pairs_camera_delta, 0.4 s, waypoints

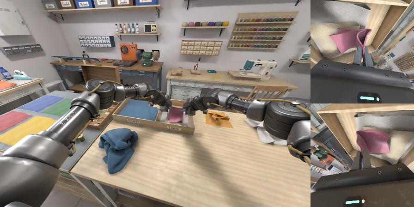R 206 45 764, -27 24 93, -18 94 -30, 6. L 116 32 781, 53 34 78, 18 -94 29, 6. Base. Camera 1449, 0 -82 -57

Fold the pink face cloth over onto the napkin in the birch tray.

R: position x=-1 y=+23 z=-1 rotation rx=-1.6 ry=+0.0 rz=+0.2 grip=+1 | L: position x=-2 y=+24 z=+0 rotation rx=-1.8 ry=-0.5 rz=+0.5 grip=+1 | base forward=+0 left=+0 turn_left=+0.0
